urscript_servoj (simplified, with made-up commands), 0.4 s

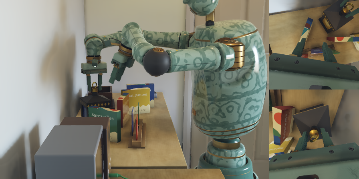R joints 107 20 -97 70 -116 105 88, 603 -124 941, 0 1 -100, 95 30 0, 40. L joints 99 27 -74 111 -142 112 17, 511 47 1016, 35 -18 -92, -47 -88 -1, 51. Torso joints 257. Base. Camera 554 1550 1310, -8 -97 -22, -100 8 0
right: servoj([1.8644, 0.3568, -1.6961, 1.2152, -2.0212, 1.8277, 1.5352])
right: rq_move(163)
left: servoj([1.7287, 0.4698, -1.2913, 1.9363, -2.4790, 1.9474, 0.2952])
left: rq_move(138)
set_torso([0.257])
set_base([0.000, 0.000, 0.0000])

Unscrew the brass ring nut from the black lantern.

right: servoj([1.8168, 0.3539, -1.6102, 1.2035, -2.1234, 1.9052, 2.4601])
set_base([0.000, 0.000, 0.0002])
